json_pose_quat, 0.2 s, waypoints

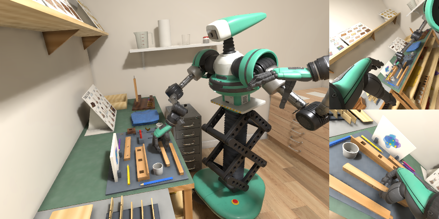R 538 59 790, 0 0 -100, 97 -26 0, 12, tips 15 33 124, 23 60 126, 6 60 125, -10 40 61, -21 39 55. L 291 432 1110, 28 -40 -87, -49 72 -49, 96, tips 15 12 123, 21 -106 124, 4 -106 125, -13 -107 122, -28 -104 102. Base. Camera 865 849 1315, -39 -86 -34, -90 44 -8
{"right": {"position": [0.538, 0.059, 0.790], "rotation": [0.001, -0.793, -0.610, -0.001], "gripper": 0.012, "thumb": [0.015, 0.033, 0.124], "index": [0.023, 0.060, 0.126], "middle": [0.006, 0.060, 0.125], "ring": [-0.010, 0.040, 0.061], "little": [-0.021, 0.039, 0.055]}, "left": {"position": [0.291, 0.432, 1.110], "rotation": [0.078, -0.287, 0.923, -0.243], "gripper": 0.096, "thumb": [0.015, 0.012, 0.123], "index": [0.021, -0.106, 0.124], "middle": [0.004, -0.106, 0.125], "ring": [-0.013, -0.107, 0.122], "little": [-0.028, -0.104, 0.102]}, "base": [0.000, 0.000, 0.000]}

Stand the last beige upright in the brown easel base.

{"right": {"position": [0.538, 0.059, 0.808], "gripper": 0.000, "thumb": [0.018, 0.058, 0.115], "index": [0.021, 0.046, 0.121], "middle": [0.005, 0.049, 0.120], "ring": [-0.010, 0.040, 0.058], "little": [-0.021, 0.039, 0.053]}, "left": {"position": [0.290, 0.432, 1.110], "rotation": [0.079, -0.287, 0.923, -0.243]}}
